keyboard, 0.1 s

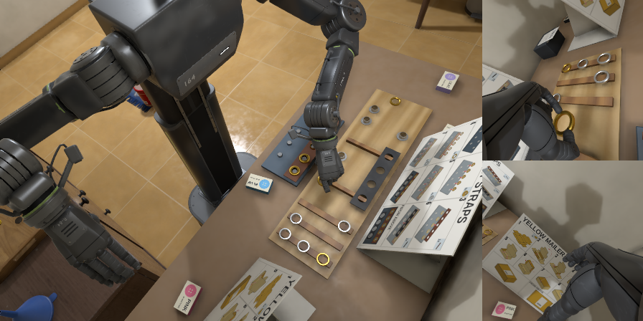R -298 495 155, 0 100 0, 73 0 -68, 81, tips 13 -10 103, 18 89 104, 3 90 105, -11 90 102, -24 88 86. L 90 832 418, 0 100 -1, -12 1 99, 18, tips 14 -18 91, 14 -59 92, 6 -37 53, -8 -35 47, -18 -34 43. Base. Camera 1690, -15 84 52, 99 17 0

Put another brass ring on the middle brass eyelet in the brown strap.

L> a2 f2 w26 x15
